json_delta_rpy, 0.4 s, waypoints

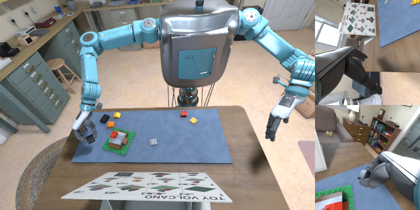R 518 -547 92, 32 20 -93, 54 -84 0, 16, tips 16 25 124, 15 66 125, 6 45 63. L 561 241 156, 28 20 -94, -57 82 0, 96, tips 15 12 123, 21 -106 124, 4 -106 125. Base. Camera 884 -181 685, -68 -6 -73, 1 100 -9

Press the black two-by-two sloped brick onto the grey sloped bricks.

{"right": {"position": {"x": -13.4, "y": 91.7, "z": 20.1}, "rotation": {"roll": 0.4, "pitch": 0.1, "yaw": 27.6}, "grip": 0.01, "thumb": {"thumb_x": 1.3, "thumb_y": 12.8, "thumb_z": -3.0}, "index": {"index_x": 2.0, "index_y": -11.8, "index_z": -3.5}, "middle": {"middle_x": 0.0, "middle_y": 0.0, "middle_z": -0.1}}, "left": {"position": {"x": 0.2, "y": 0.1, "z": 0.2}}, "base": {"forward": 0.1, "left": 0.1, "turn_left": 0.0}}
